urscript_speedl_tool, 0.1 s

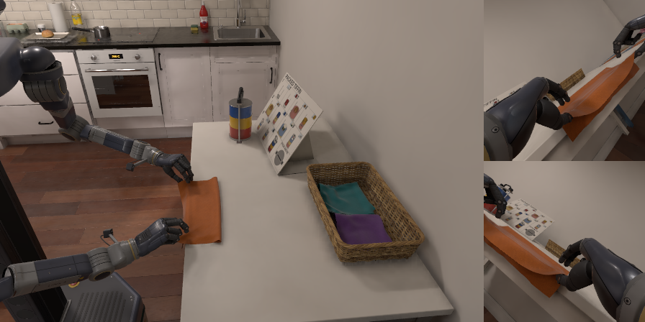R -182 738 712, 70 57 42, 49 -82 30, 22, tips 15 28 124, 23 65 125, 6 65 125, -10 41 66, -22 40 58. L -202 739 977, 65 66 -37, -58 75 33, 22, tips 15 -29 125, 24 -65 125, 6 -65 125, -10 -40 65, -21 -39 59. Base. Camera 1604, 0 55 83, 100 0 0

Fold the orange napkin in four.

speedl(in_tool([0.005, -0.017, -0.026, 0.00, 0.00, 0.00]), a=5) # right
rq_move(184) # right
set_thumb([0.000, 0.000, 0.000]) # right
set_index([0.001, 0.017, 0.001]) # right
set_middle([0.000, 0.000, 0.000]) # right
set_ring([0.000, 0.000, 0.000]) # right
set_little([0.000, 0.000, 0.000]) # right
speedl(in_tool([0.010, 0.014, -0.017, -0.12, 0.04, 0.07]), a=5) # left
rq_move(184) # left
set_thumb([-0.001, 0.009, 0.000]) # left
set_index([0.000, 0.000, 0.000]) # left
set_middle([0.000, 0.000, 0.000]) # left
set_ring([0.000, 0.000, 0.000]) # left
set_little([0.000, 0.000, 0.000]) # left
set_base([0.000, 0.000, 0.00])
